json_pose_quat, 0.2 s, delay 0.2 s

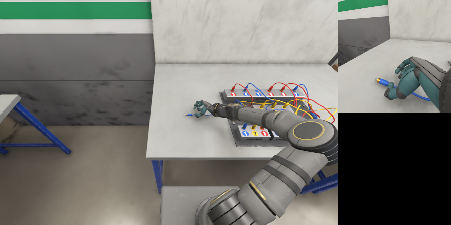R 548 25 26, -1 72 -70, 100 1 0, 18, tips 14 19 91, 14 60 92, 5 37 63. Base. Head 0 50. Camera 17 158 653, 64 0 -77, 0 -100 0
{"arm": {"position": [0.548, 0.025, 0.026], "rotation": [0.279, -0.648, -0.654, -0.273], "gripper": 0.018, "thumb": [0.014, 0.019, 0.091], "index": [0.014, 0.060, 0.092], "middle": [0.005, 0.037, 0.063]}, "base": [0.000, 0.000, 0.000], "head": [0.001, 0.873]}

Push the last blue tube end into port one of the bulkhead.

{"arm": {"position": [0.547, 0.050, -0.001], "rotation": [0.277, -0.651, -0.651, -0.275], "thumb": [0.014, 0.018, 0.091], "index": [0.013, 0.061, 0.092], "middle": [0.005, 0.037, 0.062]}}
